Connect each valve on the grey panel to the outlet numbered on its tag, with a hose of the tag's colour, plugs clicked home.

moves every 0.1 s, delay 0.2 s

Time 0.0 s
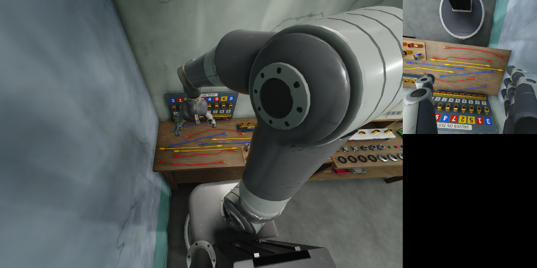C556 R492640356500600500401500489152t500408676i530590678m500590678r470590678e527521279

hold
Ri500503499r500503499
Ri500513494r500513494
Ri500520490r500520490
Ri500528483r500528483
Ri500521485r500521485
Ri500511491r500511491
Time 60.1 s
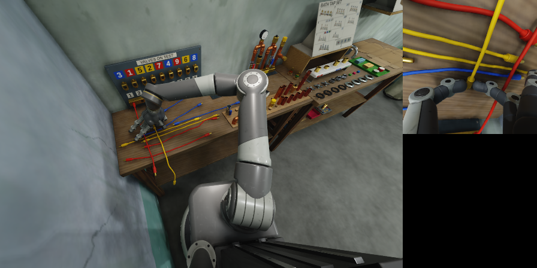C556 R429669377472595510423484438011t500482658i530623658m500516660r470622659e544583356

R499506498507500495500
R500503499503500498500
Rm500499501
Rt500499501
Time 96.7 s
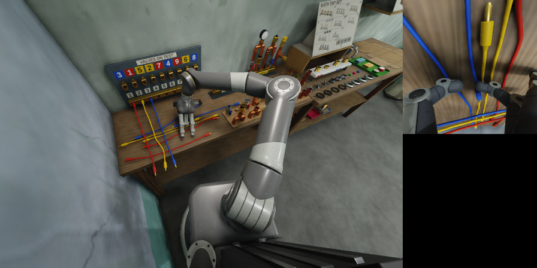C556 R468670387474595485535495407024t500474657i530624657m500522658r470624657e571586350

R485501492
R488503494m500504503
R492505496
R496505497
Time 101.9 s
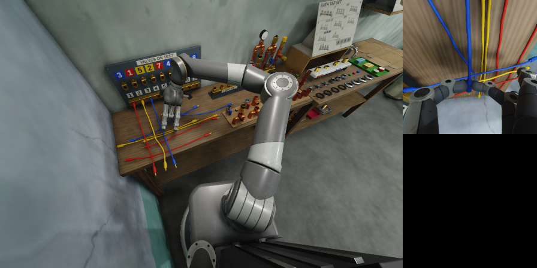C556 R451646383458589481525491404006t500483657i530607670m500513660r470607671e566583351

R502447504498520508500e522484482
R503447502499522505500i500497501e518475479
R504447500500522504500i500497501
R504447500501522503500i500497501
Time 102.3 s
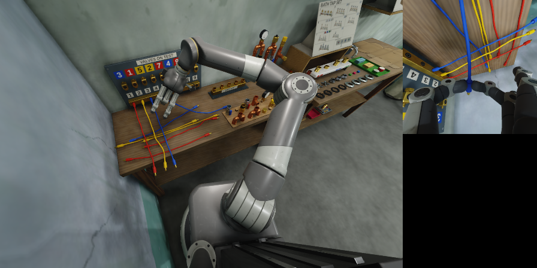C556 R451622387441580492496487401006t500483657i530601674m500513660r470605672e576580345

R504448501501521503500i500496502
R503448501501521503500e503467472
R503448501502522503500e499466471
R503447501502522503500e495464468
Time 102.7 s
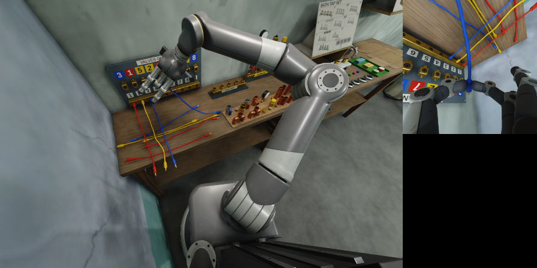C556 R453599388438577513464487408006t500483657i530596676m500513660r470605672e581565333

R503448500502522503500
R504449498502522503500
R508452490502521502500
R512458479501521501500
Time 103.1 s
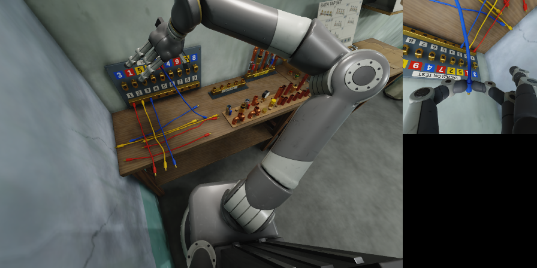C556 R455575388443574536436487425006t500483657i530595676m500513660r470605672e579549319

R515465470501522500500
R517474463500521499500
R520487458500521499500
R521497458500520499500
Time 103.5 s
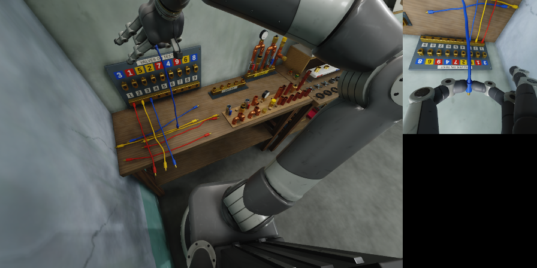C556 R461558378457572554415487449006t500483657i530595676m500512660r470605672e575535298

R518501464499517499500
R515503471499514499500e505501491
R514505473499513499500e509508514
R514513475499511500500e511513530
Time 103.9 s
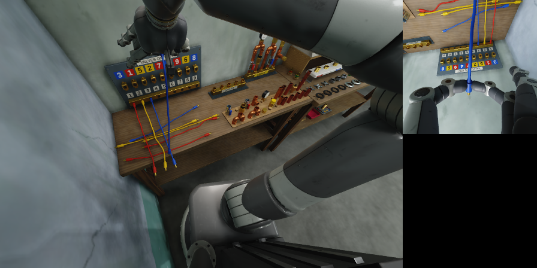C556 R469556362474572564404487475006t500483657i530595676m500512660r470605672e576530282

R511524479499510500500e510514534
R507538488499506499500e507513528
R502548497e507511519
R500553502e506510515
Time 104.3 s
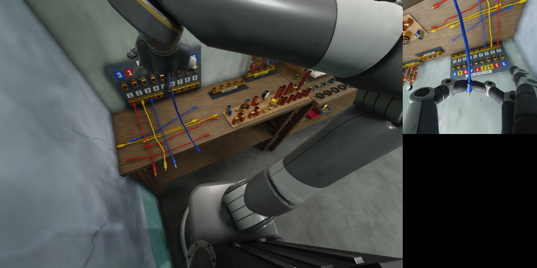C556 R474563351484572567401487491006t500483657i530595676m500512660r470605672e580535292

R499553503499499500500
R498553503499498500500
R499553502
R499553502499498500500
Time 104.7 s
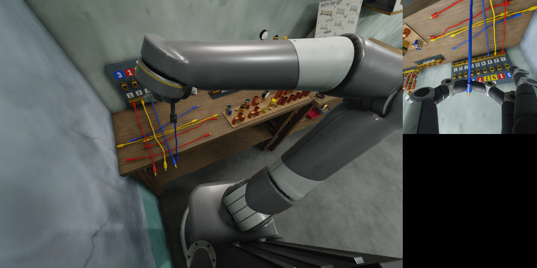C556 R474587352485573567401487491006t500483657i530595676m500512660r470605672e583540299

R498553502
R499553503499499500500
R499552503499498500500
R498551504498498500500
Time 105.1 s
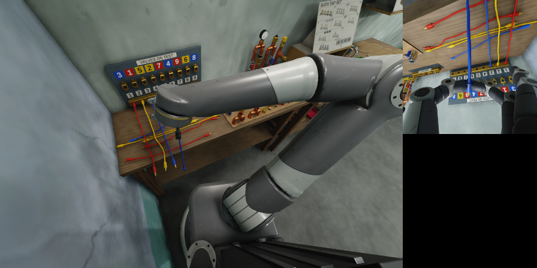C556 R473611353484573566401488489006t500483657i530595676m500512660r470605672e582542304

R496550507498497501500
R491546514496495502500
R487541522492494502500e494518532
R484536531490492503500e499527537
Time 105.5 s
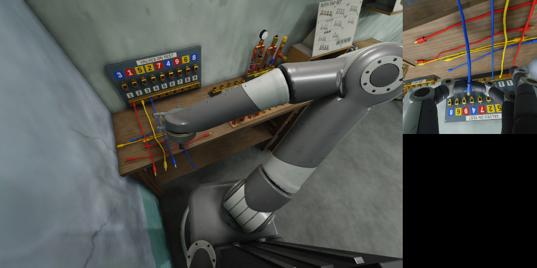C556 R472633356481575564402487486006t500483657i530595676m500512660r470605672e576542311

R480530536490491503500e502532537
R477520540490491503500
R475511544490491502500
R474506547491491501500e491531532
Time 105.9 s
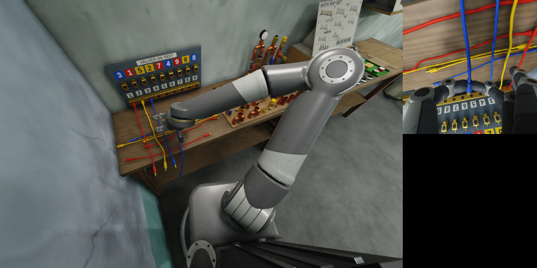C556 R464648369472582550404481477006t500483657i530595676m500512660r470605672e574551326

R472504547491491501500e487533533
R472503546489490502500e483535532
R473502544488490502500e478536531
R475504541488491501500e473535528
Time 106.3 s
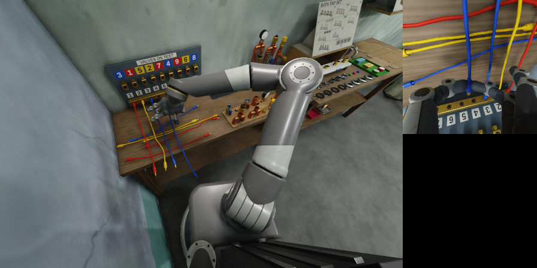C556 R452652389465588532409475468006t500483657i530595676m500512660r470605672e569565340

R477507537490493501500e470532524
R484508527494496501500
R491507518
R496504509
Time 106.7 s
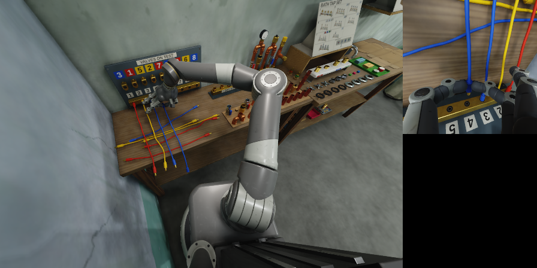C556 R441654406461591511414468462006t500483657i530595676m500512660r470605672e557580352

R499501503
hold
hold
hold
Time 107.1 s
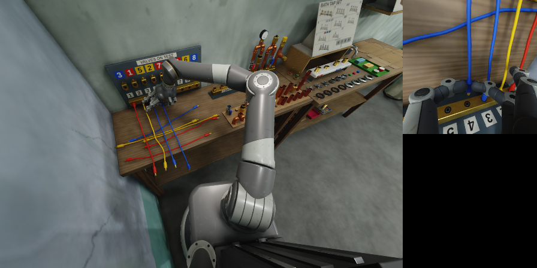C556 R439656409461591511414467461006t500483657i530595676m500512660r470605672e553584355

hold
hold
hold
hold
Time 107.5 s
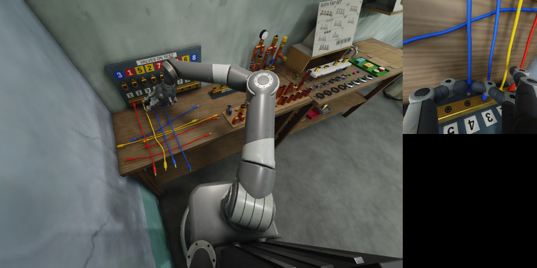C556 R439656409460591511414467461006t500483657i530595676m500512660r470605672e553584355

hold
hold
hold
hold
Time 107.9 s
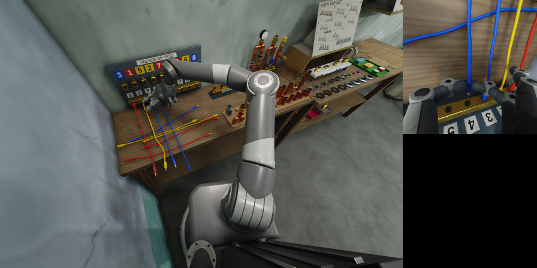C556 R439656409460591511414467461006t500483657i530595676m500512660r470605672e553584355

hold
hold
hold
R497501507498499499500
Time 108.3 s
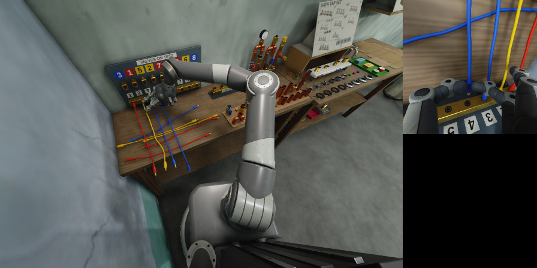C556 R439656409460591511414467461006t500483657i530595676m500512660r470605672e553584355

R493501514497499499500
R490502519497499499500
R491501521497499498500
R492500518
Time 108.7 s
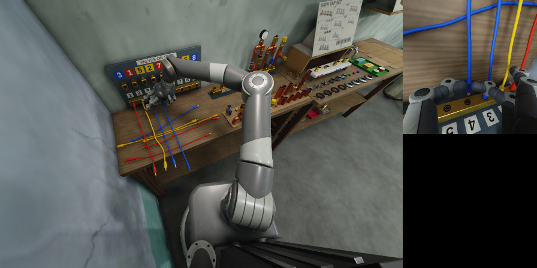C556 R437656413461592508414467461006t500483657i530595676m500512660r470605672e550585356

R493500513
R496500510
R497500508
R497501507
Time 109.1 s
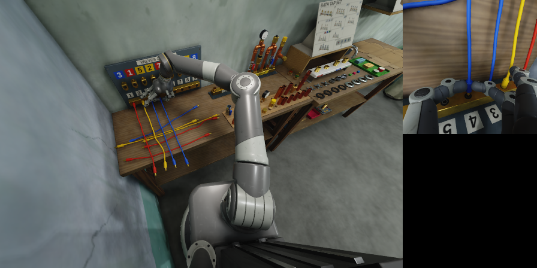C556 R434657420463593505414467461006t500483657i530595676m500512660r470605672e540588358

R497500506
R497499506
R498499506
hold
